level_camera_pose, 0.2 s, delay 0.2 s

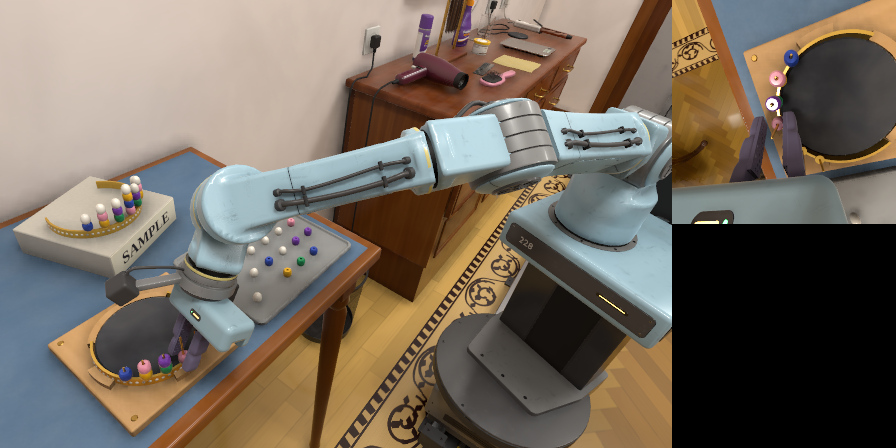R -144 460 321, -31 88 -34, -74 0 68, 20. Camera 1289, 6 61 79, 99 -10 0
R464615330469588466426500568020

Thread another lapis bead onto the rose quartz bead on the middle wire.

R465606335468588466427500568020
